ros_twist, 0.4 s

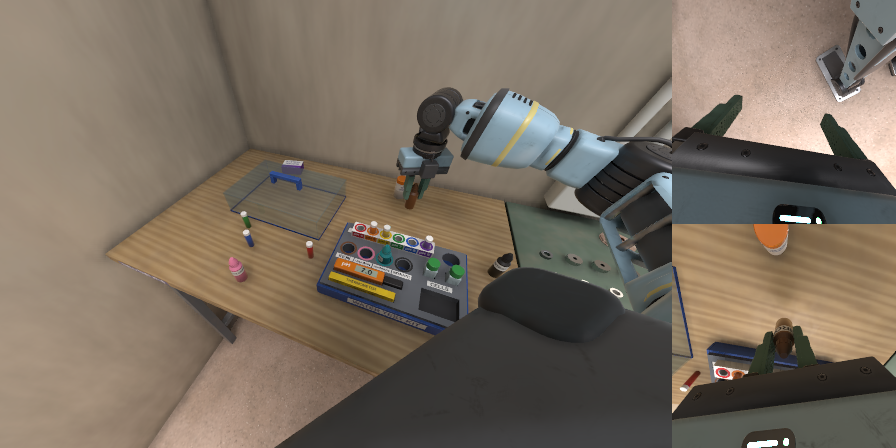R 518 -444 902, 1 0 -100, -42 -91 -1, 26. L 1 290 350, 33 -2 -94, -63 -75 -21, 110. Base. Camera 199 -39 1269, 62 -33 -71, -48 -88 0

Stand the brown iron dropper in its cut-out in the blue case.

right_twist: {linear: {x: -0.036, y: 0.204, z: 0.119}, angular: {x: 0.00, y: 0.01, z: 0.60}}
right_gripper: {position: 0.022}
left_twist: {linear: {x: 0.000, y: 0.000, z: 0.000}, angular: {x: 0.00, y: 0.00, z: 0.00}}
left_gripper: {position: 0.110}
cmd_vel: {linear: {x: 0.000, y: 0.000}, angular: {z: 0.000}}
